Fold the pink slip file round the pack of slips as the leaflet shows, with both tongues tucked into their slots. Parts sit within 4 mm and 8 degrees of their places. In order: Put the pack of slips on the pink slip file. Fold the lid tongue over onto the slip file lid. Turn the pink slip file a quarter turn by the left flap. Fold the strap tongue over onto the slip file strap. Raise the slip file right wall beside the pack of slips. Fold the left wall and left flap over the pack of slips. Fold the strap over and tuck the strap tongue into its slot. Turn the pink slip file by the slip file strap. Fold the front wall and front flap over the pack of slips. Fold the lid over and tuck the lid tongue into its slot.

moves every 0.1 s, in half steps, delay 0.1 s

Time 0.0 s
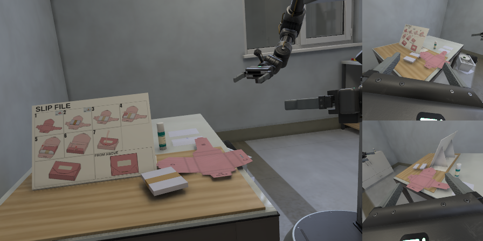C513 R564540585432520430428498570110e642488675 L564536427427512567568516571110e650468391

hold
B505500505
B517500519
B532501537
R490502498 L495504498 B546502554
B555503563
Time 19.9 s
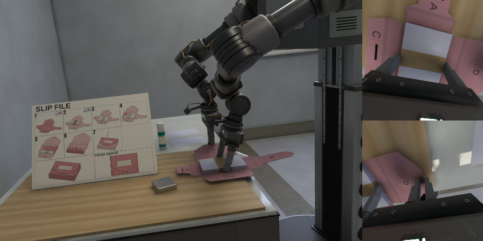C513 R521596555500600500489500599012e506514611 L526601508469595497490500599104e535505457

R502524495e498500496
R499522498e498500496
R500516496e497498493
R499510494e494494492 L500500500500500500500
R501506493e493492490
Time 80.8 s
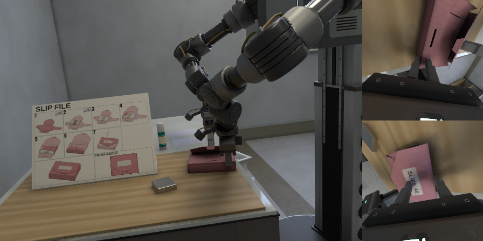C513 R519593527495585448508552585056e505507619 L530595498504590542509457590017e550505417

R498504475525500498500 L499502498
R498504486517500499500
hold
R500500500
hold
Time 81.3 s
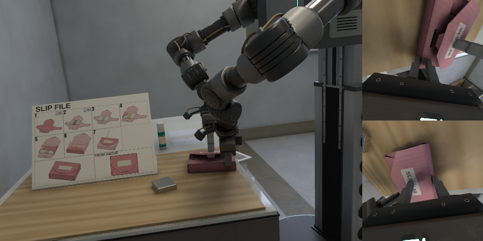C513 R518593522497593463509537592051e499503601 L530595497504590543509457590017e550505417

hold
hold
hold
R501500497504500500500
R501502497511500500500
R500502496513500499500
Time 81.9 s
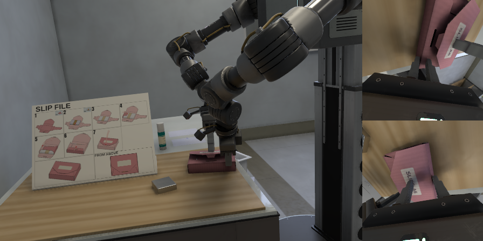C513 R518593521497593465509535593051e498503600 L530595498504590542509457590017e550505417

R499502498511500500500
hold
hold
hold
hold
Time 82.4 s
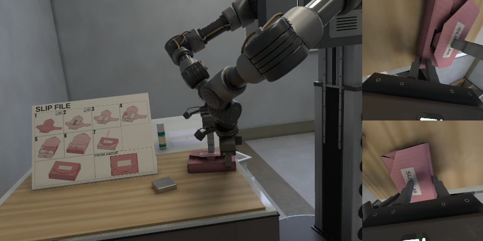C513 R518594521497595470509530595050e497502595 L530595498504590543509457590017e550505417

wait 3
R499500498
R498500496502500499500
R500502496506500499500
R499502498508500499500
R499502498510500498500
R499502498511500500500
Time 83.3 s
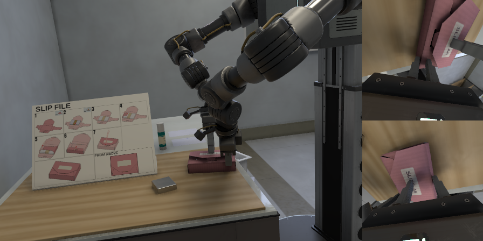C513 R518594521498596474509526596051e497501591 L530595498504590542509457590017e550505417

R499502498511500500500
R501502497511500500500
R501502497511500500500
R501502497508500499500
hold
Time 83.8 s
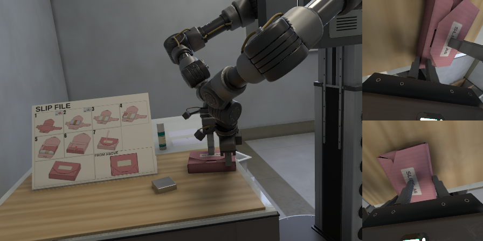C513 R518594521498598483510517598051e497500584 L530595498504590542509457590017e550505417

R500500500502500499500
hold
hold
R500486504 L498488496
R500468509501500502500 L499474492498500501500
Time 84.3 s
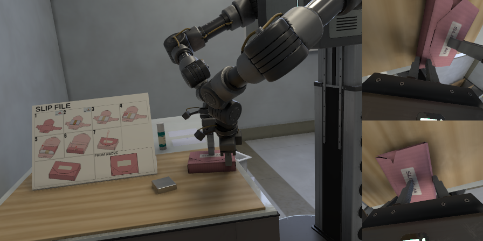C513 R518594520499599485510515598050e497499582 L530595498504590543509457590017e550505417

R502448510499502507500 L500458491489498509500
R507434512495502513526 L504452489480496515540
R519422522494504516500e484450498 L513442490477496521540
R530420535494504516500e484442489 L525438487475496522540
R537428540495502518500e485430465 L537438484475496522540
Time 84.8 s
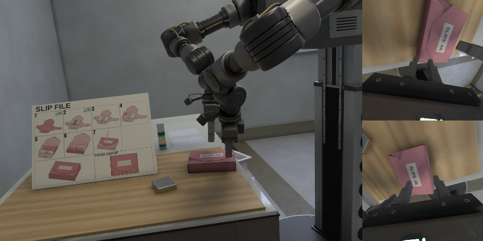C513 R520581524491598482510518598062e494491583 L531585495495594533511468594032e547498416

R538440542496502515500e496422441 L541442480474494520530
R534458538498502510500e497428438 L543452479474494520500e438438577
R526472530e501448454 L540458482474496520500e423420612
R514486518e502476475 L533468486482498514500e439424601
R504496509 L526478489e464438568
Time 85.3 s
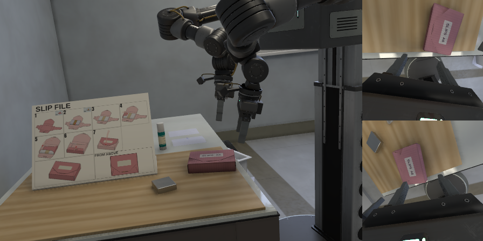C513 R528567533480596479509523597076e492475573 L541571490476596512511491599077e535483430

L516490491
hold
hold
L501500502
hold
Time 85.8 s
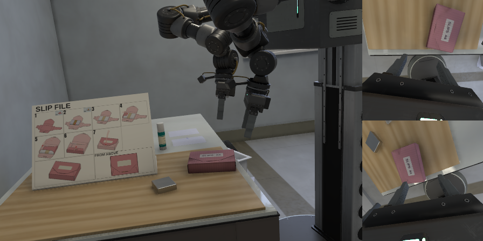C513 R529567534481596479510523597076e492474572 L545568489473596508510494599077e530475438

hold
hold
hold
hold
hold
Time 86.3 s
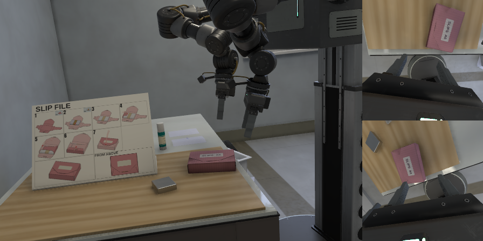C513 R529567534481596479510523597076e492474572 L545568489473596508510495599077e530475439

hold
hold
hold
hold
hold
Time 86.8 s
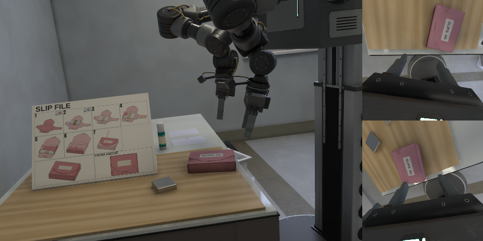C513 R529567534481596479510523597076e492474572 L545568489473596508510495599077e530475439

hold
hold
hold
hold
hold
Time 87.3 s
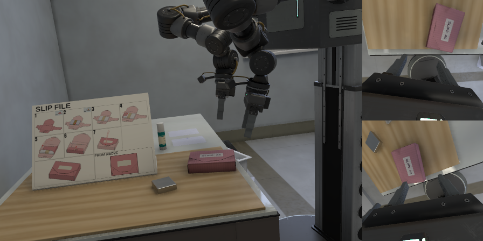C513 R529567534481596479510523597076e492474572 L545568489473596508510495599077e530475439

done
